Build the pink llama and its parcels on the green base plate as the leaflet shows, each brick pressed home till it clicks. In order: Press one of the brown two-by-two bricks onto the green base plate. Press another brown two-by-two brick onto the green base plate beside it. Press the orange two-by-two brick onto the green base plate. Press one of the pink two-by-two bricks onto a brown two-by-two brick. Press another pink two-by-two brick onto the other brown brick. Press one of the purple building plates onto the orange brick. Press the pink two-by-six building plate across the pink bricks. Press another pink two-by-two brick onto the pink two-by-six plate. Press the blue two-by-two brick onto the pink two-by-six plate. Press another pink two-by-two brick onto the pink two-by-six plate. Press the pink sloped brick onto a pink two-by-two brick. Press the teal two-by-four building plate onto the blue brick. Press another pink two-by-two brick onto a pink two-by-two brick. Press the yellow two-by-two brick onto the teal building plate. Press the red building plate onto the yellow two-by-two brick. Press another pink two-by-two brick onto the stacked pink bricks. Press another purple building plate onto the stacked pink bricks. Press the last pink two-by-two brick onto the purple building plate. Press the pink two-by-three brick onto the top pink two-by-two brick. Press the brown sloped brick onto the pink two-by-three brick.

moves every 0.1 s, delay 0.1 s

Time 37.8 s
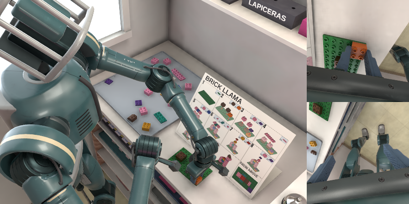C545 R485731400494596527492527404110e471705316 L531778420493600507426500433030e498698476

L499501501500500500514
L499500501
hold
hold
L501498500
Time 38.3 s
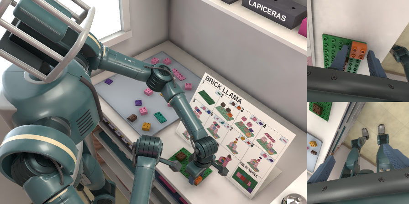C545 R485731400494596527492527404110e471705316 L531778421493600507426500433044e498697477

L501492500
L499483502
L493474511
L486470523500501500500
L480477536500503500500
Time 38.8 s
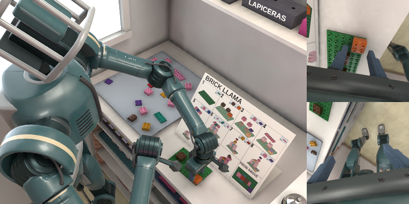C545 R485731399494596527492527404110e471705316 L530772422494600507426500433044e499694481

L475488545499505499500
L472497550499507499500
L471500550499507500500e482491553
L471501549499507500500
L471501549499507500500
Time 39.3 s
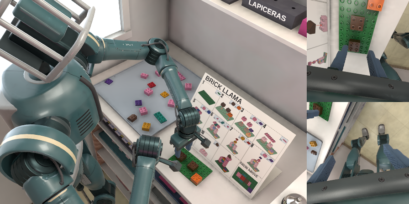C545 R485731400494596527492527404110e471705316 L516765447496600505420500441044e491688514

L471501550499507500500
L471501550499507500500
L472501549499507499500
L471502549499507499500
L471501550499506500500
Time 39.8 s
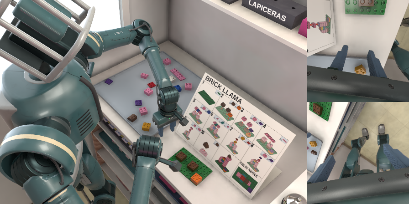C545 R485731400494596527492527404110e471705316 L501765473498600503413500451044e472683537

L471501550499506500500
L472501550499507499500
L471502550499507499500
L472505548499506500500
L474509544499505500500
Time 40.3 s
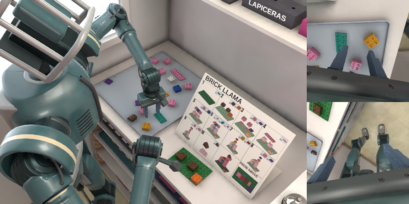C545 R485731400494596527492527404110e471705316 L488765496500600501408500461044e450676550

L482512532499504500500
L490512519
L496508508
L499503502
hold
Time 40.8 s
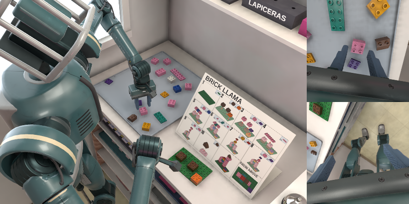C545 R485731400494596527492527404110e471705316 L479770510500600499406500466044e437671553

L500500500
L500501500
L500506500
L499513500
L499517500
L500517500
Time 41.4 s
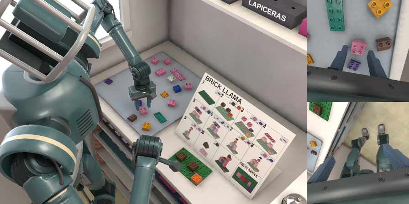C545 R485731400494596527492527404110e471705316 L479774510500600500406500466044e439673553

L501512500
L500507500
hold
hold
hold
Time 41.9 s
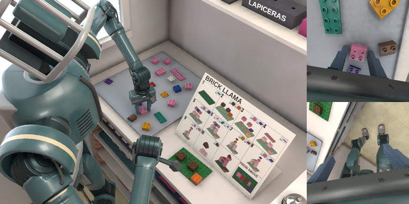C545 R485731400494596527492527404110e471705316 L479778510500600500406500466044e441674552

L500500500500500500460
L500500500500500500460
L500500500500500500460
hold
hold
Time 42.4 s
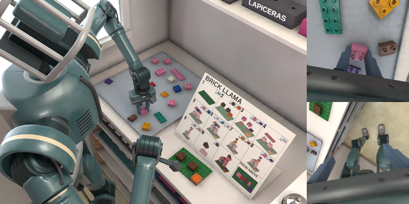C545 R485731400494596527492527404110e471705316 L479778510500600500406500466030e441674552

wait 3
L500492500
L501484498
L506474490500498500500
L513469479500496500500
L521474467500494500500e525503494
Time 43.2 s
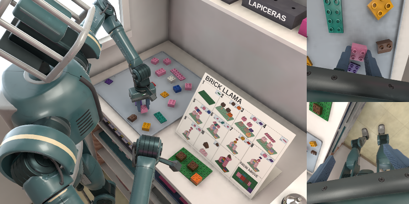C545 R485731400494596527492527404110e471705316 L481771507500600500407500464030e440672553

L526484458500493500500
L529492454500492500500
L528497453500491500500
L529499453500491500500
L529500453500492500500
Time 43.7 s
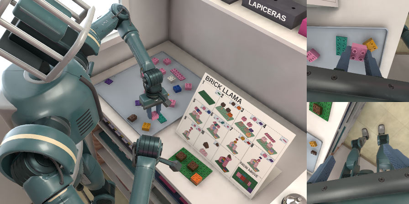C545 R485731400494596527492527404110e471704316 L494764485500600500412500452030e463679544

L529500453500492500500
L529499453500491499500
L529500453499491499500e538510462
L529502453499492500500
L528506455499492500500
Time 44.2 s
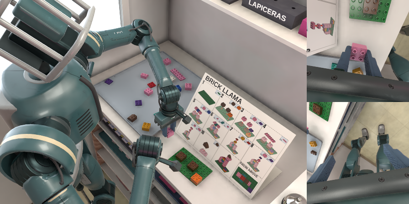C545 R485731400494596527492527404110e471704316 L509765461500600500421500439030e484686525

L525509460500493500500
L516513473500496499500
L509513485500498499500
L503509495
L501504499
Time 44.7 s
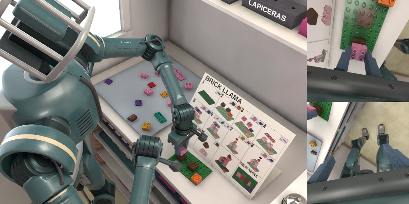C545 R485731399494596527492527404110e471704316 L518769446500600500426500433030e491691512

hold
hold
hold
L500503500
L500505500
L500505500
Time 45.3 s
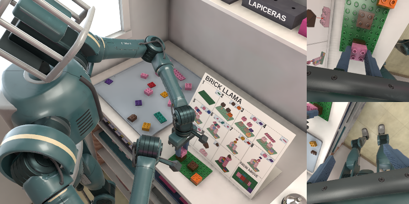C545 R485731400494596527492527404110e471704316 L519771446500600500426500432030e491691512

hold
hold
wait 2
L500502500
L500505500
L500508500
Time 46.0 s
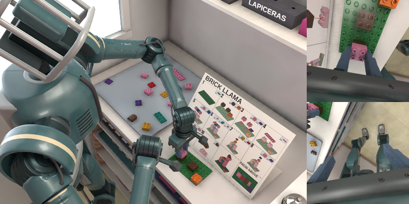C545 R485731400494596527492527404110e471704316 L519773446500600500426500432030e491692511

L500508501
L500510501
L500510501
L499510502
hold
hold
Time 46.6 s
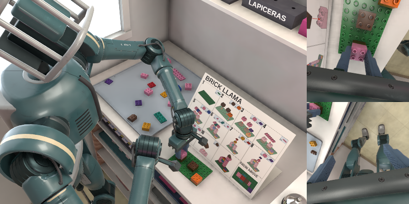C545 R485731400494596527492527404110e471704316 L519774446500600500426500432030e491693511

L499505502
L499501502500500500514
L499500501
hold
hold
L500498500
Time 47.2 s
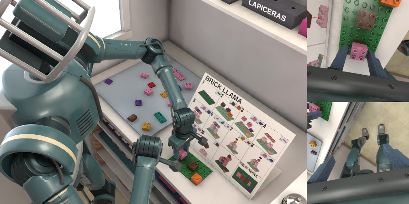C545 R485731400494596527492527404110e471704316 L518774446500600500426500432044e490693511

L501491500
L500482502
L494472509500499500500
L487467518500497500500
L482478534500494500500
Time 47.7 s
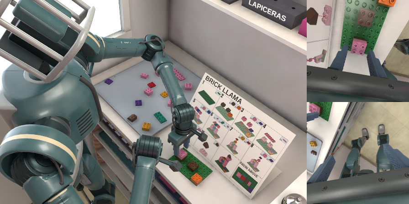C545 R485731399494596527492527404110e471704316 L518767448500600500426500432044e490690514

L480494547500491500500
L483504555500488501500e466490542
L489505558500488501500e465487538
L493504558500488500500
L494504558500488500500
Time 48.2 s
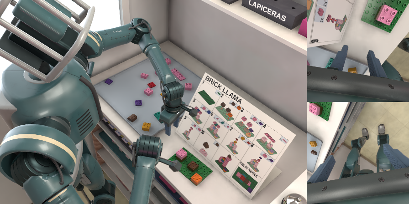C545 R485731400494596527492527404110e471704316 L509763474500600500440500420044e472682538

L496504559500488500500
L497503559500488500500
L499503559501488500500
L502504558501488500500
L509506555500489500500
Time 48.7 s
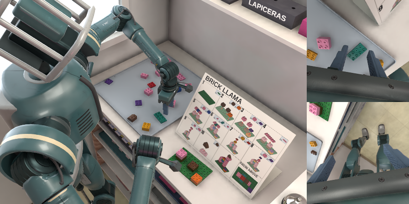C545 R485731400494596527492527404110e471704316 L507764502500600500457500410044e457677547

L515508549500490500500
L514512533500493500500
L508516517
L503512505
hold
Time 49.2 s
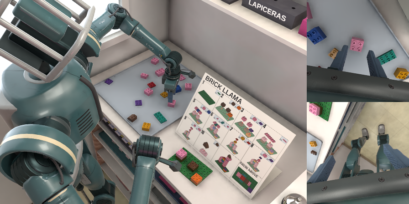C545 R485731400494596527492527404110e471704316 L513769522500600500471499404044e453677549

hold
hold
hold
L500506501
L499513501
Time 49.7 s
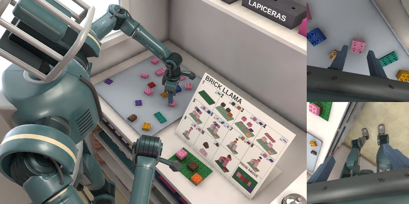C545 R485731400494596527492527404110e471704316 L513771522500600500471500404044e453677548

L499519500
L500518500e508504496
L501513500
L500506500
hold
